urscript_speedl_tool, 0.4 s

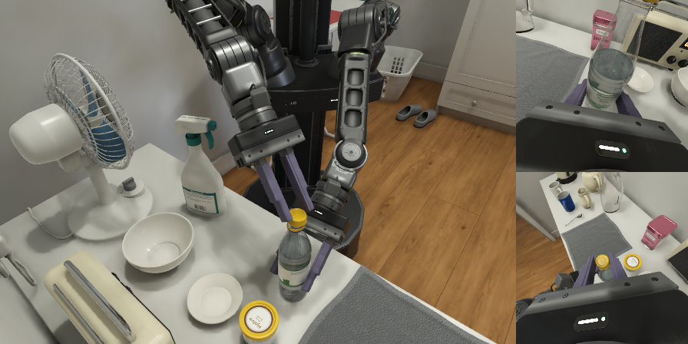R 43 407 394, 37 71 -60, -85 0 -52, 30. L 39 576 382, -49 53 -70, -82 0 57, 57. Camera 1437, -3 64 77, 100 4 0

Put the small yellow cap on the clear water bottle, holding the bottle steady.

speedl(in_tool([-0.007, -0.002, 0.006, 0.00, 0.00, 0.00]), a=5) # right
rq_move(198) # right
speedl(in_tool([0.000, 0.001, 0.000, 0.00, 0.00, 0.00]), a=5) # left
rq_move(134) # left
